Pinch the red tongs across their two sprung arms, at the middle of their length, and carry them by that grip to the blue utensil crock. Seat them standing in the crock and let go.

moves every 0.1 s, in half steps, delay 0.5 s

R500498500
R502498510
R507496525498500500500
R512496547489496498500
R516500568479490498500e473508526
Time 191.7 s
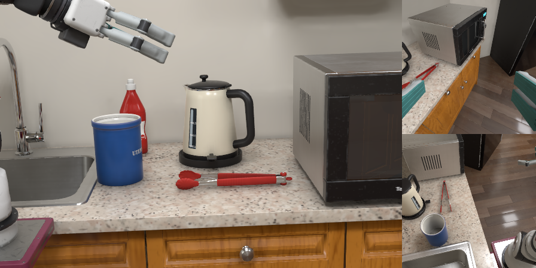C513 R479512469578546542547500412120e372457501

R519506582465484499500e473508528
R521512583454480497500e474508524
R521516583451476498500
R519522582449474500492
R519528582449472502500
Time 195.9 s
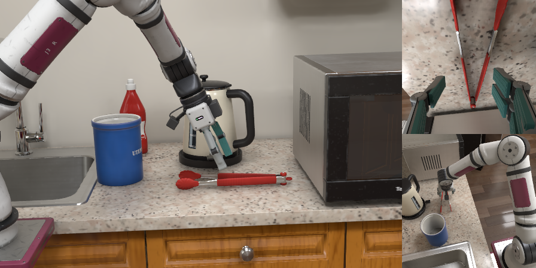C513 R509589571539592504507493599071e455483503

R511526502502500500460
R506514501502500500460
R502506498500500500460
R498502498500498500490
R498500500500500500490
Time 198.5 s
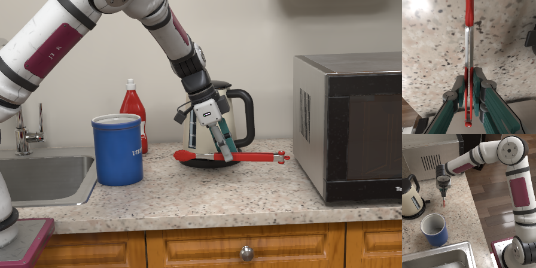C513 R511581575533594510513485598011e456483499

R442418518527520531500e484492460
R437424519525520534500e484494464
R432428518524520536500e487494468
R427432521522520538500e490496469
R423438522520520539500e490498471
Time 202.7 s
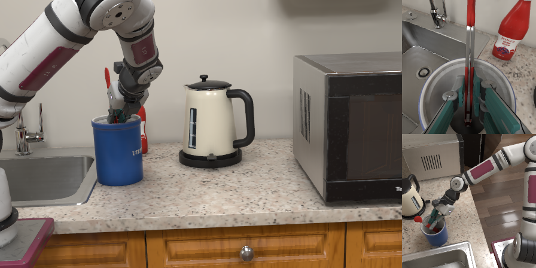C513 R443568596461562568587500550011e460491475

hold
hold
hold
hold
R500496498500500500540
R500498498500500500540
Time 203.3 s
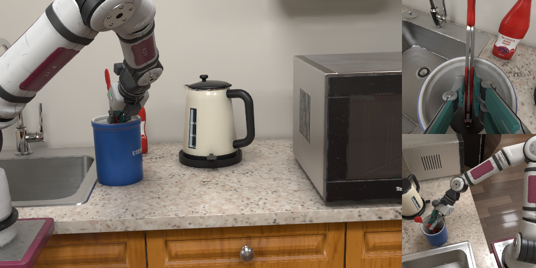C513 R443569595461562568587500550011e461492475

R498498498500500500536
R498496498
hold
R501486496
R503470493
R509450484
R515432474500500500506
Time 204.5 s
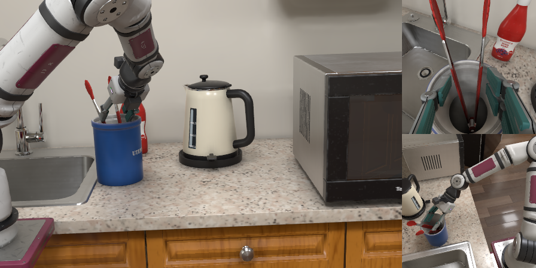C513 R444561593461563568587500550053e455487471

R518470470
R509484484
R501492494
hold
hold
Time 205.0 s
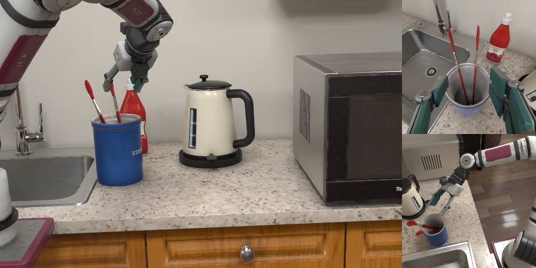C513 R452541580461563568587500549085e444483458

hold
hold
R500498500
hold
hold
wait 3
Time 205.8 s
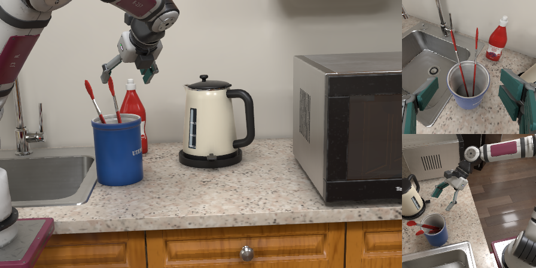C513 R453539577461562568587501550090e443483457

hold
hold
hold
hold
hold
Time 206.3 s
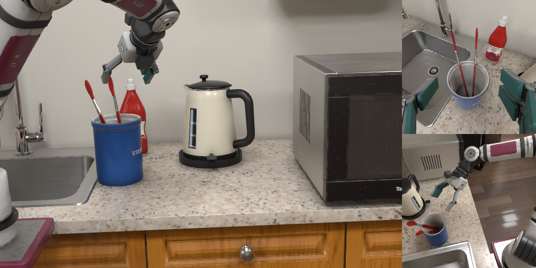C513 R454539577461562568587501550090e443483457

hold
hold
hold
hold
hold
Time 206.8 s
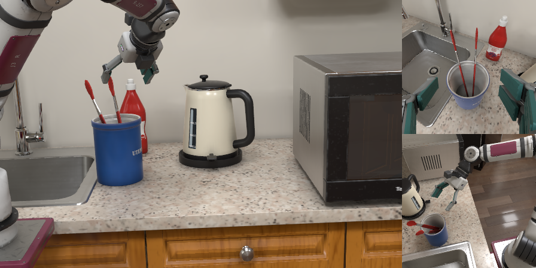C513 R454539577461562568587501550090e443483457

done
